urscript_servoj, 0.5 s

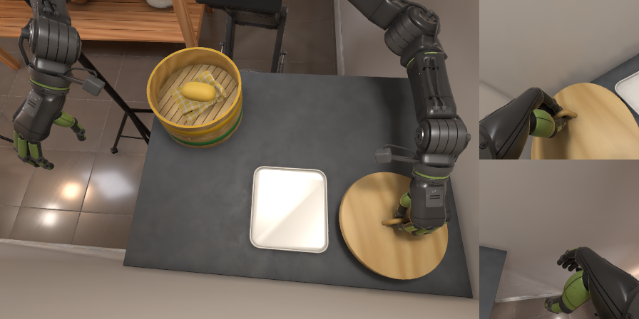R joints 103 33 -88 72 52 -76 62, 692 -241 241, 23 -9 -97, 90 -35 25, 70, tips 15 4 124, 21 89 125, 4 89 125, -12 90 121, -27 91 109. L joints 77 54 -62 55 62 -53 16, 666 520 106, 16 4 -99, -95 -26 -17, 0, tips 15 -43 123, 21 -53 125, 4 -49 124, -12 -53 121, -28 -57 109. Torso joints 383. Base. Camera 803 195 742, -31 -11 -94, -22 98 -4
servoj([1.7899, 0.5701, -1.5276, 1.2556, 0.9153, -1.3248, 1.0846]) # right
rq_move(69) # right
set_thumb([0.015, 0.004, 0.124]) # right
set_index([0.021, 0.089, 0.125]) # right
set_middle([0.004, 0.089, 0.125]) # right
set_ring([-0.012, 0.090, 0.121]) # right
set_little([-0.027, 0.091, 0.109]) # right
servoj([1.3385, 0.9412, -1.0876, 0.9519, 1.0866, -0.9281, 0.2731]) # left
rq_move(255) # left
set_thumb([0.015, -0.043, 0.123]) # left
set_index([0.021, -0.053, 0.125]) # left
set_middle([0.004, -0.049, 0.124]) # left
set_ring([-0.012, -0.053, 0.121]) # left
set_little([-0.028, -0.057, 0.109]) # left
set_torso([0.383])
set_base([0.000, 0.000, 0.0000])

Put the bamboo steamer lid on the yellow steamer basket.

rq_move(70) # right
set_little([-0.027, 0.092, 0.109]) # right
servoj([1.4005, 1.0621, -1.1149, 1.3432, 1.1392, -1.0701, 0.3650]) # left
rq_move(254) # left
set_thumb([0.016, -0.051, 0.121]) # left
set_index([0.021, -0.049, 0.123]) # left
set_middle([0.004, -0.048, 0.123]) # left
set_ring([-0.012, -0.052, 0.121]) # left
set_little([-0.027, -0.057, 0.110]) # left
set_base([0.000, 0.000, -0.0005])
